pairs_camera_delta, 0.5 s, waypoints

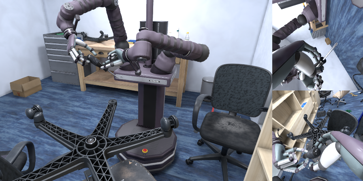R -232 -167 906, 76 60 24, -31 67 -67, 62, tips 15 3 139, 24 81 140, 6 80 141, -9 32 70, -22 32 62. L -169 -124 920, -93 34 18, -4 39 -92, 14, tips 15 -24 139, 25 -51 141, 6 -56 141, -9 -37 58, -23 -35 52. Camera 1370, 0 -91 -41

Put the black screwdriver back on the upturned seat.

R: position x=-113 y=-50 z=+4 rotation rx=+0.0 ry=+0.1 rz=+0.0 grip=+1 thumb thumb_x=+0 thumb_y=+0 thumb_z=+0 index index_x=+0 index_y=+0 index_z=+0 middle middle_x=+0 middle_y=+0 middle_z=+0 ring ring_x=+0 ring_y=+1 ring_z=-1 little little_x=+0 little_y=+0 little_z=+0 | L: position x=+47 y=+56 z=-4 rotation rx=+3.3 ry=-5.0 rz=-4.2 grip=-14 thumb thumb_x=+3 thumb_y=-33 thumb_z=-12 index index_x=-6 index_y=+18 index_z=-9 middle middle_x=-1 middle_y=+17 middle_z=-7 ring ring_x=+0 ring_y=+0 ring_z=+0 little little_x=+0 little_y=-1 little_z=+0
